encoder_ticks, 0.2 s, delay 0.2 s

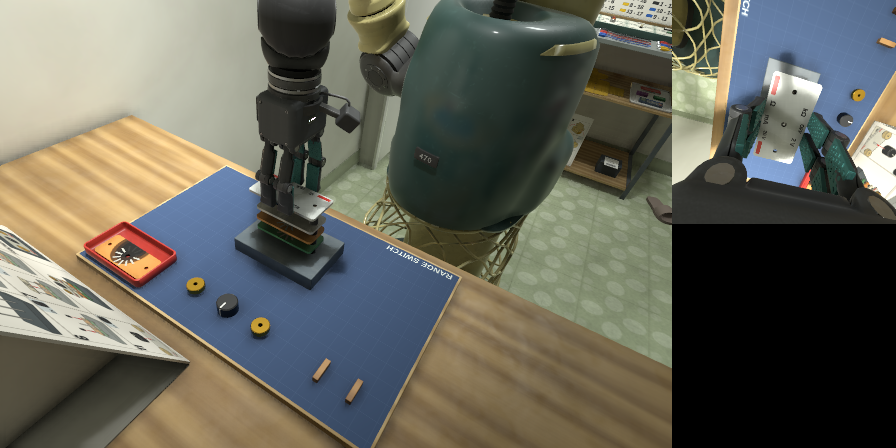R joints 155 12 38 113 -30 -57 128, 601 -2 944, 0 0 -100, 98 20 0, 55. Torso joints 409. Camera 927 346 1291, -59 -47 -65, -68 73 10
3807,2190,2485,3332,1708,1396,3507,55,409

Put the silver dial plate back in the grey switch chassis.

3801,2184,2478,3341,1705,1415,3509,46,409
